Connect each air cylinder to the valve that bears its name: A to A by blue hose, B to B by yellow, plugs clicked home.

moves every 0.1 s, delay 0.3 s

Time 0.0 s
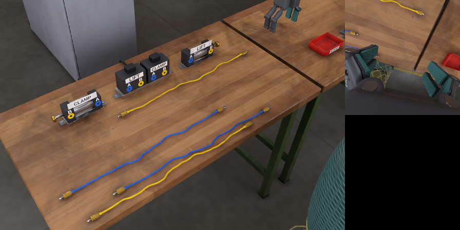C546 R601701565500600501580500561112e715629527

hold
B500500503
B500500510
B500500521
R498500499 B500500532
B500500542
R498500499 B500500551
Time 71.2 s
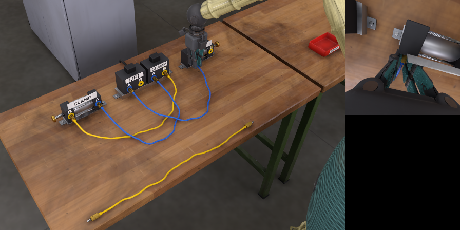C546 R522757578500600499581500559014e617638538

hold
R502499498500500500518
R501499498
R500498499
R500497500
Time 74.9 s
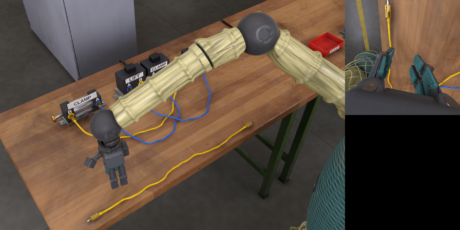C546 R450749420501600501458500591050e554649469

R488508475500493501500e490518481
R492506485500496501500e493514491
R495504493500498501500e495511498
R498502497
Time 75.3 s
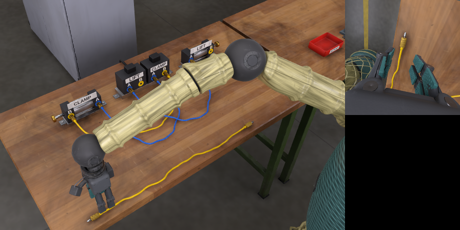C546 R441752403501600500444500583050e545660455

hold
hold
hold
hold
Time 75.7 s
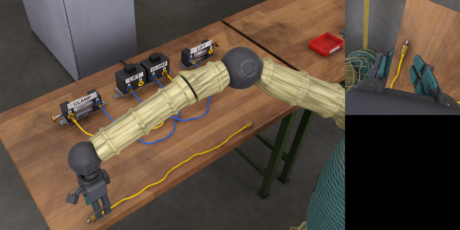C546 R439754399500600500442500582050e543665452

hold
R500500501
R500500502
hold
R501500500
hold
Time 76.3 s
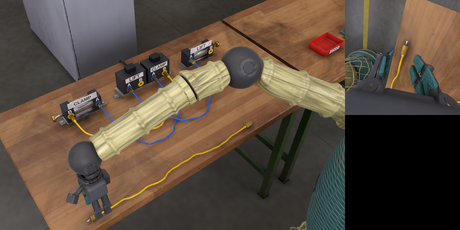C546 R439754400500600500442500582050e543665453

hold
R499510499500499500480
R498520498
R499524498
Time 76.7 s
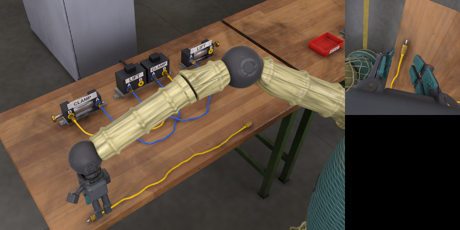C546 R440754400500600500442500582050e543665453

R499521499
R500515500
R500510500
R500505500
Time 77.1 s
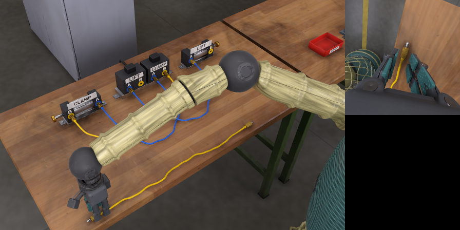C546 R439759400500600500441500581030e542669452

hold
hold
R500502500499500499470
hold
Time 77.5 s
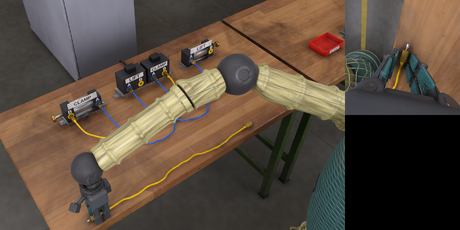C546 R439765399500600500442499581030e541671452

hold
hold
hold
hold
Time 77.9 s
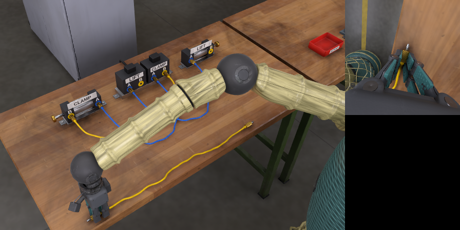C546 R439765400500600500442500581014e541671452

R501498500
R501494501501502500500
R502487505501504500500
R504481510500507500500
R507478519500510500500e509481517
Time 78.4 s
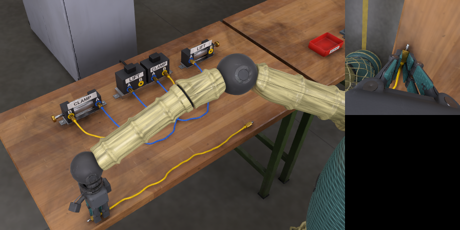C546 R439765400500600500442500581014e541671452

R510478529500513500500
R513480539500516499500
R516483548500518499500
R519489555500520500500e521474537
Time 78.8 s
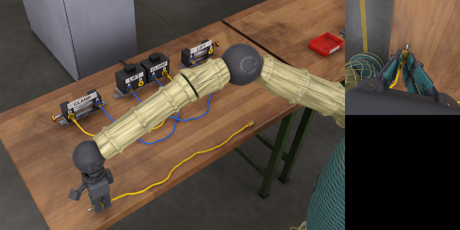C546 R441757406500600500452499588014e543665455

R521495561500521500500
R522498563500521499500
R522499563500521499500
R522500563500521499500e523483534
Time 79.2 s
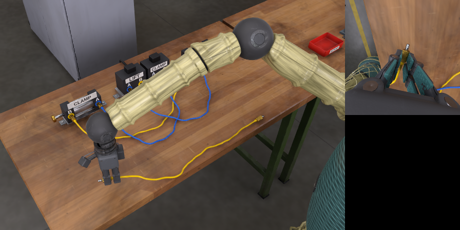C546 R449751427499600500478500598014e551653469

R521500564501521499500e523486534
R522500565501521499500e523487531
R521500564501521500500e524487528
R522500563500521500500e523489526
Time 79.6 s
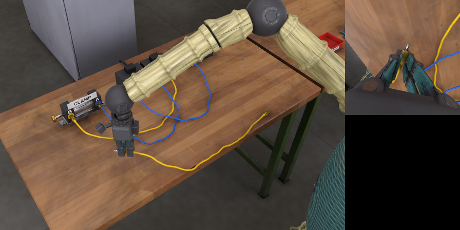C546 R457751451500600499506501600014e562644484

R521500562500521499500e522491524
R520500562501521499500e521493524
R520502562501521499500e519496523
R516503561501520500500e516499521
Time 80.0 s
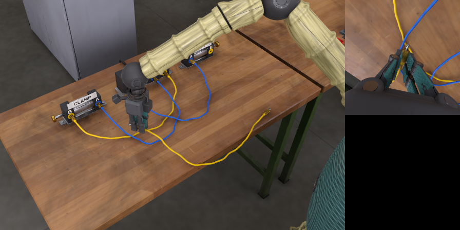C546 R467751479500600499537501593014e572639497

R512505559500519500500
R506507553500516500500
R501508545501514500500
R497507535501510500500
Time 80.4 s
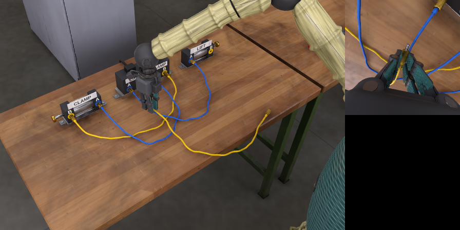C546 R476753509500600500566500575014e581637508

R495507525501507500500
R496506516501504500500
R496503508501502500500
R497500502
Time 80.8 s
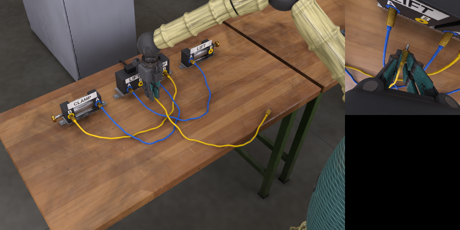C546 R476756527500600499579500561014e582641514

hold
hold
hold
hold
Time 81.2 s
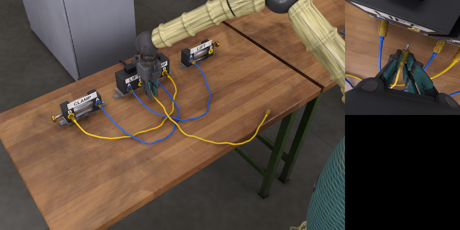C546 R475757530500600500581500559014e580643514

hold
R500500499
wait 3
R499499502
R496499505
R494499508e498508506
R493500510
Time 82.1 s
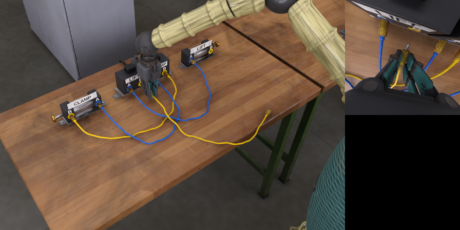C546 R475757530500600500581500559014e580643514

R494499510
R494499508
R495500506
R495500505
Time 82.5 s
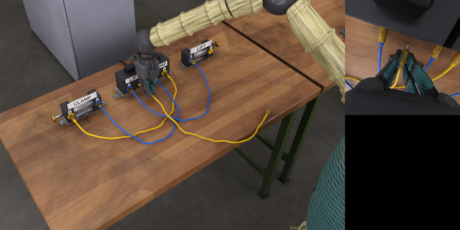C546 R473757533500600500581500559014e579646516

R496499504
R497499503
hold
hold
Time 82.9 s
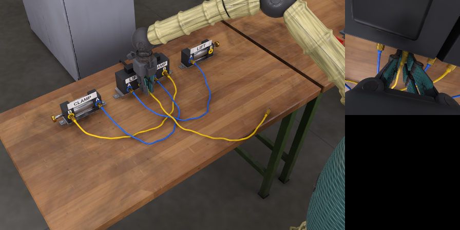C546 R471757536500600500581500559014e578648516

hold
R496499504
R494499508
R493500509
R493500509
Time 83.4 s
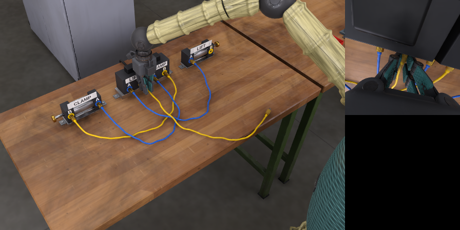C546 R470757537501600500581499559014e577649516

R492500509
R494500509
R494500509501500502500
hold
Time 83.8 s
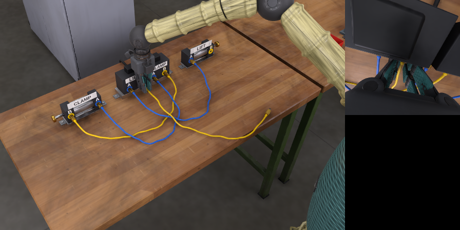C546 R469757539501600499581499559014e576651517

hold
hold
R497499505
R499499502
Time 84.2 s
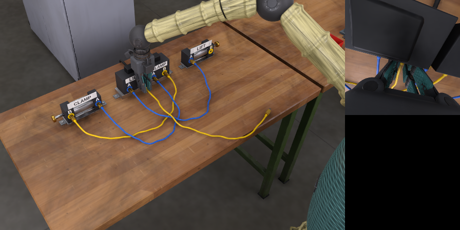C546 R469757539501600499581500559014e576652517

R501499500
R502499498
R501499497
hold
hold
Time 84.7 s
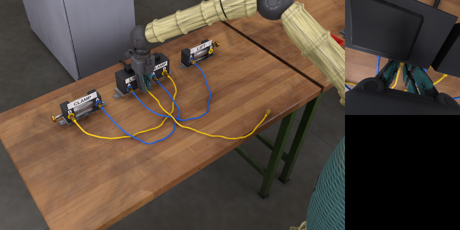C546 R469757539500600499581500559014e577651517

R501499499500500500518
R500498499
R501496499
R502495498
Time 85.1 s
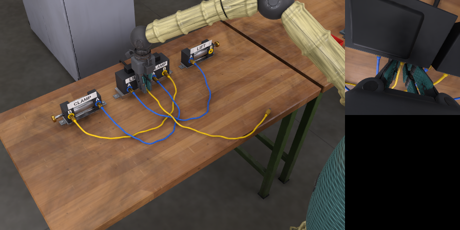C546 R469757539500600500581500559014e577650517

R507492496500501500500
R513488494500503500518
R523485491500505500500e519477500
R532485489500508499500e526472499
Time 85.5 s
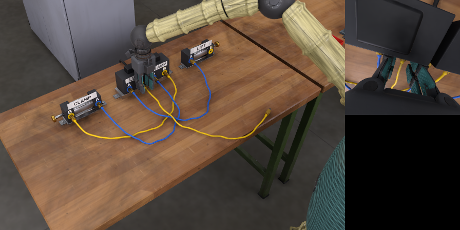C546 R469756539500600500581500559032e577649517

R543487488500512499500e531466497
R551490486500514500500
R557493484500516500500
R562496484500518499500
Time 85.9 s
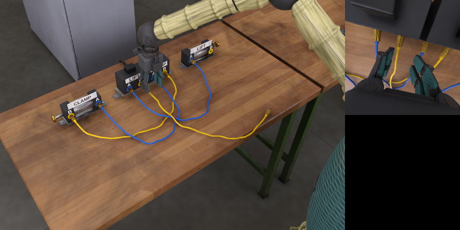C546 R476751536500600500584500554050e585640516

R564498485500519499500e539465487
R565499485499519499500e539468487
R565500485499519499500e537470483
R565500484500519499500e536471479
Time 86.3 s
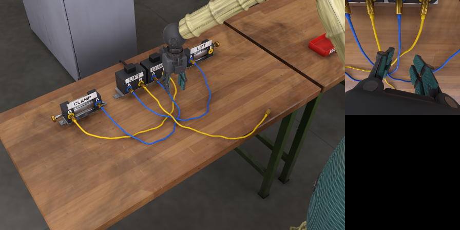C546 R502748528499600501595501531050e601623511

R564500484500519498500e535473477
R565499485500519498500e534475475
R564500485500519499500e534476474
R564501484500519499500e533478473
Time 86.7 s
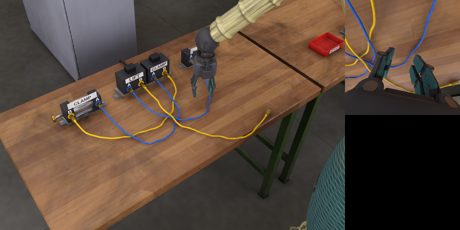C546 R530748522499600500600501504050e618609504

R563503484500519499500e530481473
R560505486500518499500
R554507487500516499500
R547508489500514499500
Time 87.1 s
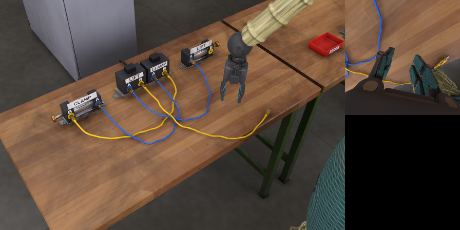C546 R557748515499600500597501476050e633599493

R536508491500512499500
R526508494500509499500e505497493
R516507496500505499500
R509504498500503499500
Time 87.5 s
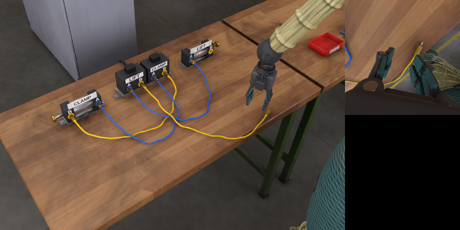C546 R581751509499600500588501453050e642593482

R504501499
hold
hold
hold
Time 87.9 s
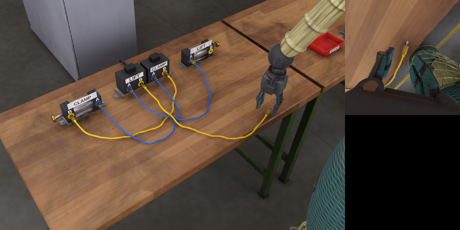C546 R589754507499600500583501445050e644592480

R501511500500499500480
R501521500500497500500
R501524500
R500520500500498500500
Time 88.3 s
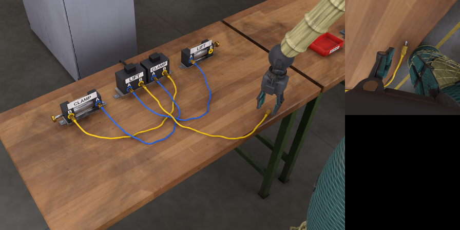C546 R589754507500600500583500445050e643592480

R501515499
R500510500
R500505500
R500502500
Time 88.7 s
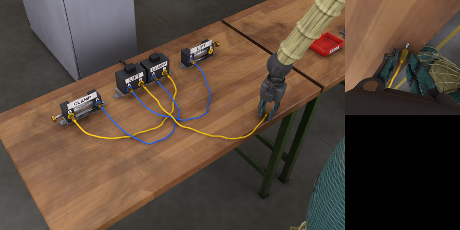C546 R589764507500600500585500448030e634596485

R500502500500500500470
hold
hold
hold
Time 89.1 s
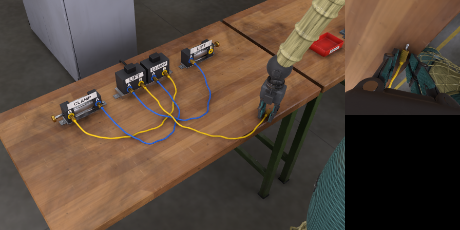C546 R590765507500600500585501448030e631597486

hold
hold
hold
hold
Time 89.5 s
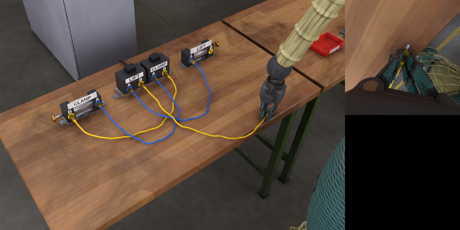C546 R590765507500600500585500448014e631597486

R500499500
R499495501500498500500
R498488504500495500500
R496482508500493500500e524496505
R493479516500490500500e529497511
R489479524499486500500e528501516
R484481534499482500500e525506525
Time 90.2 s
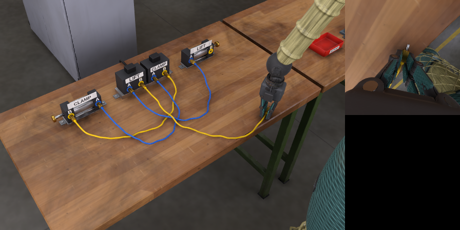C546 R589762508500600500588500452013e634596486

R481484541500480500500e521511533
R478490549501479500500e514516540
R476495553501478500500
R474499556500477500500
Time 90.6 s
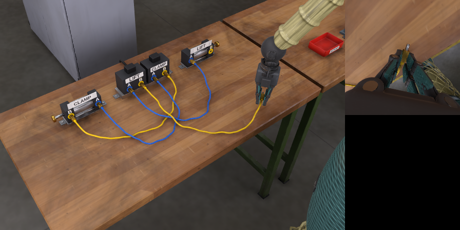C546 R585754518500600499595500469013e646596493

R474500557500477501500e504529547
R475502557501477501500e504531546
R475503556501477501500
R473504553501478501500
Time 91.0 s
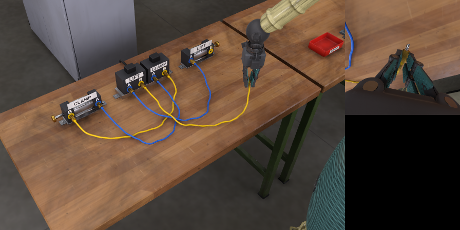C546 R574751543501600499600499506013e651605512

R473506551501479501500
R475507545501482500500e489532531
R477508539500485500500
R481508530500489501500
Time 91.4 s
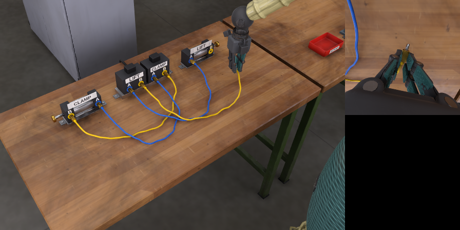C546 R564752565500600499594500535013e652619531

R485507521501492501500
R490504512501495501500
R494502506
R497501502
